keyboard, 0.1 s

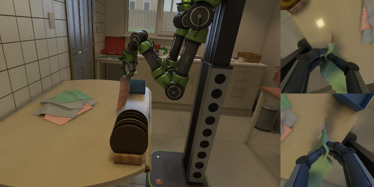R -49 286 1224, 0 100 0, 86 0 51, 0, tips 0 -9 146, 12 5 147, -12 5 147. L -61 286 1026, -1 100 0, -79 0 61, 0, tips 0 7 143, 12 -8 145, -12 -8 145. Base. Camera 1342, 2 36 93, 100 -6 0

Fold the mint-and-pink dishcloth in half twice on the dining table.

R> d3 L> d2 f1 s1
